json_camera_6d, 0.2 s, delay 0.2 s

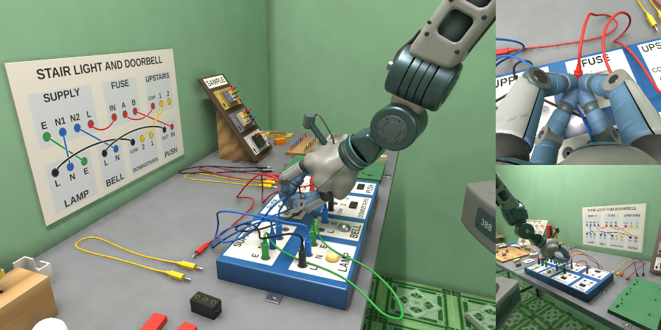R 88 64 742, -55 49 68, 83 38 41, 3, tips 0 -13 157, 12 0 158, 0 9 160, -8 0 159. Base. Camera 396, -5 -94 -33
{"arm": {"position": [0.088, 0.064, 0.742], "rotation": [0.058, -0.787, 0.614, 0.832, 0.378, 0.406], "gripper": 0.003, "thumb": [0.000, -0.013, 0.157], "index": [0.012, 0.000, 0.158], "middle": [0.000, 0.009, 0.160], "ring": [-0.008, 0.000, 0.159]}, "base": [0.000, 0.000, 0.000]}

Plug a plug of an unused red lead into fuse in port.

{"arm": {"position": [0.097, 0.067, 0.749], "rotation": [0.059, -0.786, 0.615, 0.833, 0.379, 0.404], "gripper": 0.000, "thumb": [0.000, 0.004, 0.147], "index": [-0.016, 0.000, 0.139], "middle": [0.000, -0.024, 0.137], "ring": [0.022, 0.000, 0.138]}, "base": [0.000, 0.000, 0.000]}
